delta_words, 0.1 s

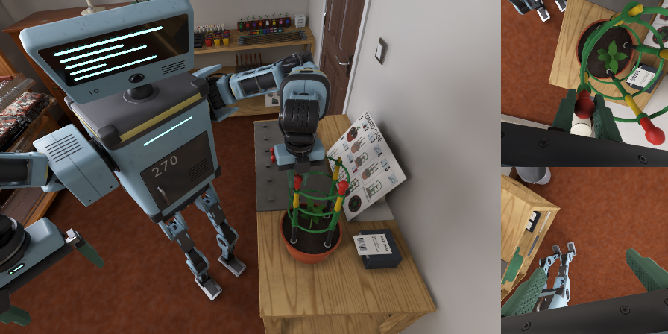R -347 415 152, 2 100 -2, -70 0 -72, 110. L 81 534 451, 1 100 -1, 99 -1 10, 24. Base. Camera 973, -6 72 69, 100 9 0

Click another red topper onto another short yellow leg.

R right 0 L down 4 close 9 B500500500
